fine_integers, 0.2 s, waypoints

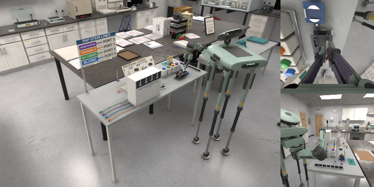R 326 335 1031, -14 20 -97, -85 -53 2, 6. Base. Camera -1585 1237 2023, 82 -16 -55, -20 -98 -1
32589,33521,103134,-26418,14627,3333,550,0,0,0

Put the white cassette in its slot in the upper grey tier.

32246,34222,102334,-26390,14633,3364,1,2,6,1
